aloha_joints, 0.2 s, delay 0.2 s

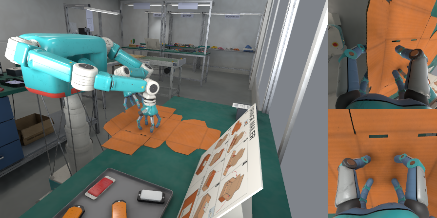R joints 79 12 -76 50 81 -79 -81, 539 -33 15, 0 0 -100, -70 72 0, 70, tips 0 -42 123, 42 0 123, 0 42 123, -41 0 123. L joints 53 33 -67 125 34 -101 -40, 388 100 50, 45 -1 -89, 57 77 28, 81, tips 0 45 123, 45 0 124, 0 -49 123, -45 0 123. Torso joints 414. Base. Camera 933 -836 475, -34 86 -37, 92 39 5
[0.925, 0.581, -1.168, 2.189, 0.587, -1.761, -0.704, 0.64, 0.000, 0.045, 0.123, 0.045, 0.000, 0.124, 0.000, -0.049, 0.123, -0.045, 0.000, 0.123, 1.371, 0.213, -1.326, 0.879, 1.407, -1.383, -1.416, 0.56, 0.000, -0.042, 0.123, 0.042, 0.000, 0.123, 0.000, 0.042, 0.123, -0.041, 0.000, 0.123, 0.414, 0.000, 0.000, 0.000]

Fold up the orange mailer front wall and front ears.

[1.023, 0.570, -1.018, 1.952, 0.877, -1.721, -0.876, 0.51, 0.000, 0.045, 0.123, 0.045, 0.000, 0.124, 0.000, -0.040, 0.123, -0.045, 0.000, 0.123, 1.356, 0.204, -1.334, 0.869, 1.396, -1.360, -1.416, 0.56, 0.000, -0.042, 0.123, 0.040, 0.000, 0.125, 0.000, 0.042, 0.123, -0.046, 0.000, 0.124, 0.414, 0.000, 0.000, 0.000]
